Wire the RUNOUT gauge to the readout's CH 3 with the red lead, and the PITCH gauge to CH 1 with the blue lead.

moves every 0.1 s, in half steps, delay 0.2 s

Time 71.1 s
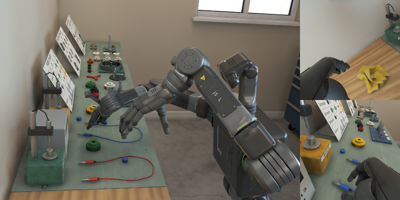C522 R443685611451587503506499600015t515526624i515567625m506544575r490540566l479539560e520647639 L505607459500600500599500515096t515512623i521394624m504394625r487393622l472396602e577601416

hold
hold
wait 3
R502494500
hold
hold
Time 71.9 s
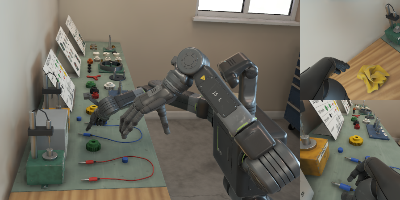C522 R443686611450587505508500600015t515526624i515567625m506544575r490540566l479539560e520647638 L505607459500600500599500515096t515512623i521394624m504394625r487393622l472396602e577601416

hold
R500518512498500500500
R495538524
R495552526
R497550520
R500544510
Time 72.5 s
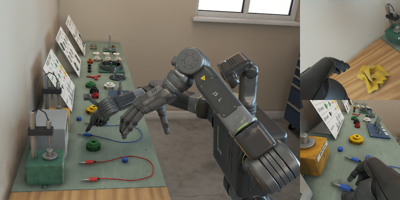C522 R442691614450587504508500600015t515526624i515567625m506544575r490540566l479539560e521649640 L505607459500600500599500515096t515512623i521394624m504394625r487393622l472396602e577601416

R502534504
R502518500
R502512498
hold
Ri499501500
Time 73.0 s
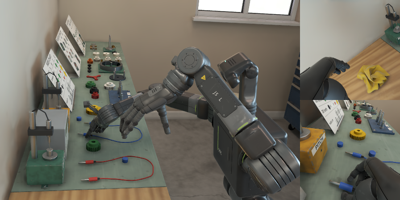C522 R442698616450586504508500600014t516526624i516567625m506544575r490540566l479539560e522652640 L505607459500600500599500515096t515512623i521394624m504394625r487393622l472396602e577601416

Rt499500501i499501500
R500508500t499504500i500496500
R500504500
R500502502t499504500
Rt499504500i500495500
R502502500i500495500
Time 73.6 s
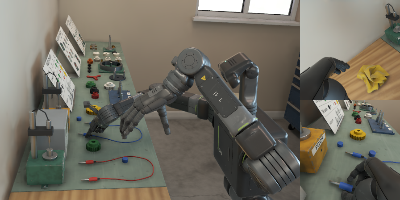C522 R442698616450586504508500600011t516529624i516566626m506544575r490540566l479539560e522652640 L505607459500600500599500515096t515512623i521394624m504394625r487393622l472396602e577601416

Rt499504500i500495500
Rt499504500i500494500
Rt499504500i500494500
R502502498t499501499i500497499
Rt500508497i501491496m500500499r500500499l500500499
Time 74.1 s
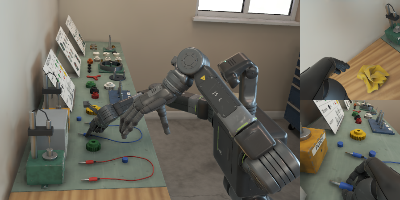C522 R442698616450586504508500600004t516533625i516560626m506544575r490540566l479539560e522652640 L505607459500600500599500515096t515512623i521394624m504394625r487393622l472396602e577601416

R502490498t501516495i503484494m500500497r500500497l500500497
R502470498t501521493i503481492l501500497
R502442494500498500500t501517494i503484494m500500497r500500497
R505420480500496500500t501510497i502490497m500500497r500500497l501501498
R510426456500494500500t501508497i501492497m500500497l500500498
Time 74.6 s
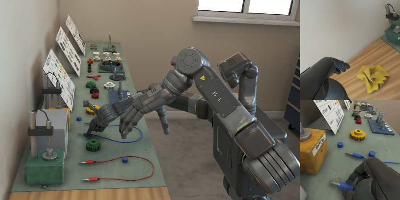C522 R441695616450587504508500600002t515534624i516558625m506544572r491540563l479539557e521650640 L505607459501600500599499515096t515512623i521394624m504394625r487393622l472396602e577601416

R513448426500490502500t501508498m500500497r500500497l500500498e479468471
R513474404500486500500m500500497l500500498e473466461
R514488396500484500500m500500497r499500497l500501498e472462455
R516496396500484500500e470470449
R516498396500484500500m500500497r500501498l500501498e474468449
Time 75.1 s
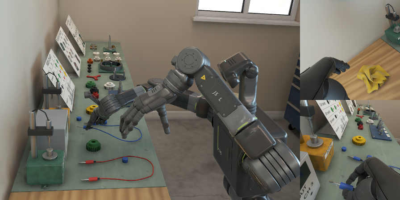C522 R444682600450587500500500600003t515533624i516558625m506544567r491540559l479540554e517642633 L505607459500600500599500515096t515512623i521394624m504394625r487393622l472396602e577601416

R513504404500486500500e474478445
R505514414500486500500
R496528438500490500500t502510497m500501498r499501499l500501499
R487536466
R486530490
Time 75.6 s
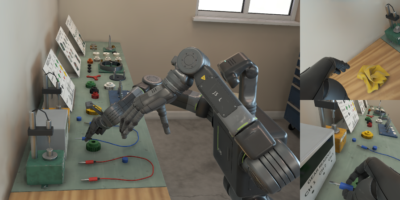C522 R446684576450587494487500599003t515533624i516558625m506544564r490541557l479541551e510638620 L505607459500600500599500515096t515512623i521394624m504394625r487393622l472396602e577601416

Ri501492498r500502499
hold
hold
hold
R494498500500500496500
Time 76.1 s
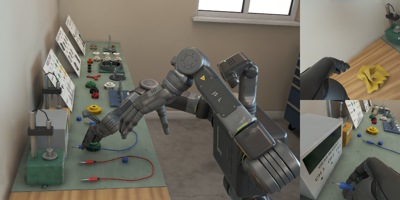C522 R444689573450587493486500599003t516534624i516559626m506545562r490543556l478542551e509640619 L505607459500600500599500515096t515512623i521394624m504394625r487393622l472396602e577601416

R486498499500500494500
R480496497
R480496497
R482498497
R486498499
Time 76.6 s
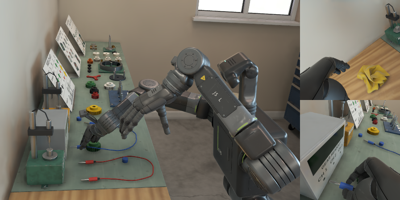C522 R441689573453588493486500599003t516534624i516559626m506545562r490543556l478542551e509640616 L505607459500600500599500515096t515512623i521394624m504394625r487393622l472396602e577601416

R490498500
R494498500
hold
R500498502
hold
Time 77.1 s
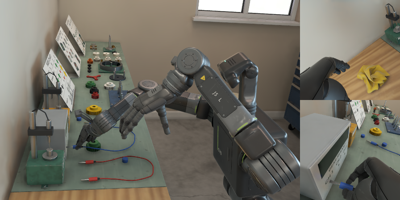C522 R437689572453588493486500599003t516534624i516559626m506545562r490543556l478542551e508640614 L505607459500600500599500515096t515512623i521394624m504394625r487393622l472396602e577601416

hold
hold
hold
R504498502
hold
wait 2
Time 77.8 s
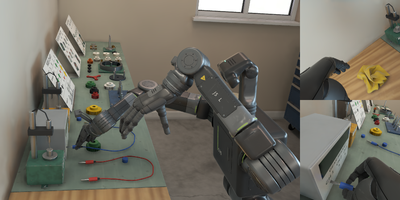C522 R438689573453588493486500599003t516534624i516559626m506545562r490543556l478542551e508640615 L505607459500600500599500515096t515512623i521394624m504394625r487393622l472396602e577601416

R496498502t502510497i502489496
R490498500t502516494i503483493m500500501r500500501l500500501
R486498497t502518493i503482492
R484496495t502519493i503482493
R486496496r500500499l501500500
R486496496t504523492i504478491
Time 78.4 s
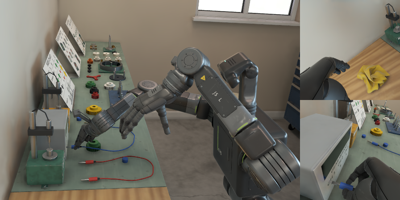C522 R435689572453588493486500599002t515534624i516558625m506545563r490543557l478542551e507640613 L505607459500600500599500515096t515512623i521394624m504394625r487393622l472396602e577601416

R488498498t505526489i505473487m500500499
R488500500t506529487i506469485
R494498500t506532484i506466481
Rt507536481i507463478
Rt508538479i508462477
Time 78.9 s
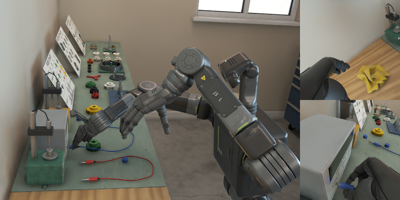C522 R433689572453588494487500599001t514535624i516558625m507545562r490543556l478542551e507641611 L505607459500600500599500515096t515512623i521394624m504394625r487393622l472396602e577601416

hold
Rt508537480
Rt504520492i504479491
R498498502t500499500i501500500
R500498502t500499500i500501500
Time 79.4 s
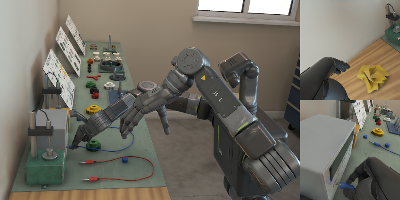C522 R433689572453588494487500599001t514536624i516558625m507545562r490543556l478542551e507641611 L505607459500600500599500515096t515512623i521394624m504394625r487393622l472396602e577601416

R502498502t500499500i500501500
R510500502t501499500i500501500
R520500505500498502500t501498500i500502500
R528502507500498504500t501494500i499507499m500499504r500500503l500498502
R530502507498496504500r500499504l501498503
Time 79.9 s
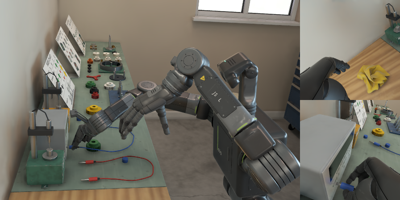C522 R434690572452588493486500599006t514532624i516561626m507545562r490543556l478542551e507641613 L505607459501600500599499515096t515512623i521394624m504394625r487393622l472396602e577601416

R524502505i499504500m500499508r500498507l500498505
R514500503m500500505l500500504
Rm500500503r500501503l500500502
Ri500499500m500500502r500500502l500500502
Rr500500502
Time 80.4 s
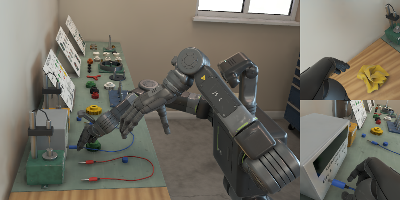C522 R439690573451587491484501599013t515527624i515567625m507544570r490541563l478540557e509641617 L505607459500600500599500515096t515512623i521394624m504394625r487393622l472396602e577601416

Rt500501501i500497500m500500504r500499502l501499503
R498498500502500502500t500503501i500495500
Rt500504500i500495500r500499501
R498498500t500506500i501494500
Rt500505500i501494500
Rt500505500i501494500
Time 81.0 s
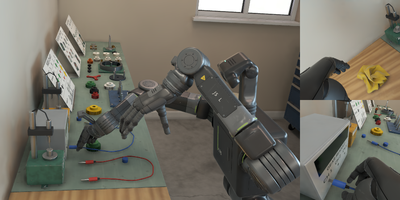C522 R438690573450586492484500599008t515530625i515562626m507544574r490540566l479539560e509641616 L505607459500600500599500515096t515512623i521394624m504394625r487393622l472396602e577601416

Rt500505500
Rt501505498i501494498
Rt502513495i503486494m500500497r500500498l500501498
R500498500t503521491i504478490r500500497l501500497
Rt503524490i504476489m500500497r500500497l501500497
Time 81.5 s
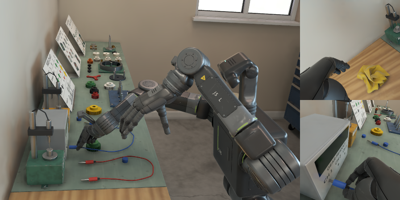C522 R438690573450587492484500599000t515535624i516557626m507544574r490540566l479539560e509641616 L505607459500600500599500515096t515512623i521394624m504394625r487393622l472396602e577601416

Rt503526488i504474487m500500497r500500497l501500497
Rt504529486i506472484m500500497r500500497
R494496498t504530485i506471483m500500497r500500497l500500498
R490496496m500500497r500500497l500500498
R482496493i506471484m500500497l500500498
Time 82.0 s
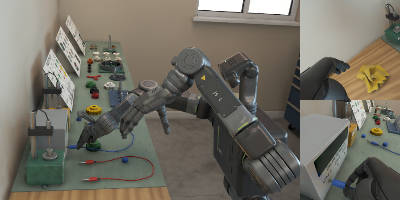C522 R439690573451587493485500599000t515538623i517554624m507544569r491540561l480539555e508641616 L505607459500600500599500515096t515512623i521394624m504394625r487393622l472396602e577601416

R476496491m500500497r500501497l500501498
R470494489
R468496489i506470483m500501497l500501499
R472494489r499501499l500501499
R476494489
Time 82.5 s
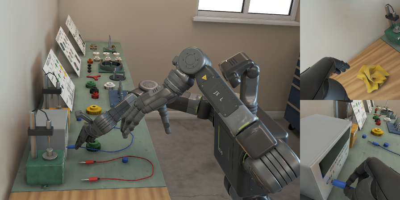C522 R436690572451587493485500599000t515539623i516554625m507544565r491541557l479540552e508641613 L505607459500600500599500515096t515512623i521394624m504394625r487393622l472396602e577601416

R476494489
Rt505529486r500502499l500501499
hold
hold
R488496498
R498498502t504523490i505474487m500500501r500500501l500500501
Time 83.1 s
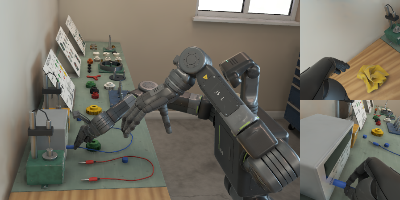C522 R435690572452587494486499599000t514540623i516555625m507545563r490543556l478542551e507641612 L506607459500600500599500515096t515512623i521394624m504394625r487393622l472396602e577601416

R500498502t502507497i502491496m500498504r500497503l500499503
R500496500t500491501i499509500m499499509r500497506l500499505
R504490500t500487501i499513500m499499509r500499505l501498507
R508484502t501485501i499514500r500500504
R520468503t500492501i499509501l501499503
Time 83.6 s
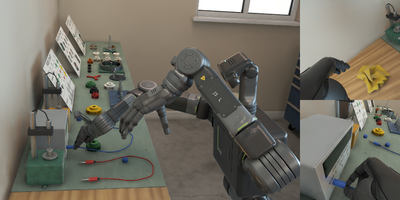C522 R435690572451587492484500599001t515535623i516559625m506543570r490540561l478541555e508641614 L505607459501600500599499515096t515512623i521394624m504394625r487393622l472396602e577601416

R530452497t500498500i499502500m500500501r500500502
R543456466500498500500i500499500r500500502l500500501
R553474432500494500500t500501500i500498500r500500502e491474464
R555492406500492500500r500500502e488460440
R556502398500492500500e491448426
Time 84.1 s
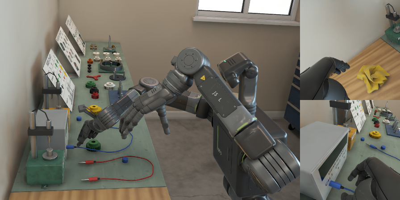C522 R442682568450586492483500599016t515525624i515569625m506543574r490540565l479539559e508636613 L505607459500600500599500515096t515512623i521394624m504394625r487393622l472396602e577601416

R556508396500492500500e495442412
R556508398500494498500e497456408
R556508400500494498500e497480412
R551510404500494498500e497502418
R543504417498494500500
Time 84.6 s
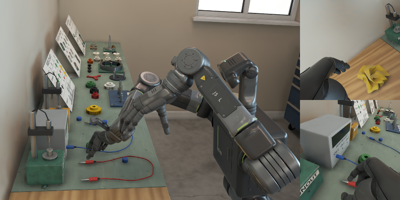C522 R456683543451586489477499597015t515526624i515568625m506543574r490540566l479539560e507625593 L505607459500600500599500515096t515512623i521394624m504394625r487393622l472396602e577601416

R534504437498494500500
R521502467
R508500488500498500500
hold
hold
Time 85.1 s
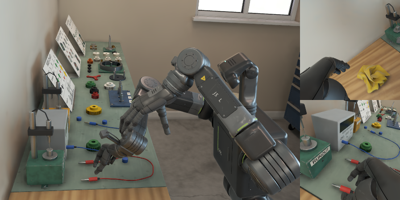C522 R464685526452587487473500596015t515526624i515568625m506543574r490540566l479539560e507626582 L505607458500600500599500515096t515512623i521394624m504394625r487393622l472396602e577601416

hold
R496516512
R489534522
R487550526
R489548520498500500500
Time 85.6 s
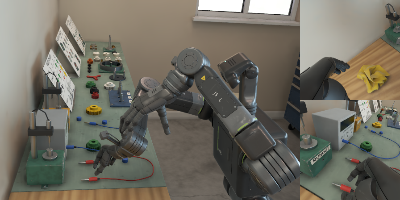C522 R463688528452587487473499596015t515526624i515568625m506543574r490540566l479539560e506628583 L505607458500600500599500515096t515512623i521394624m504394625r487393622l472396602e577601416

R496544512
R500534506
R502518502
hold
R502500502
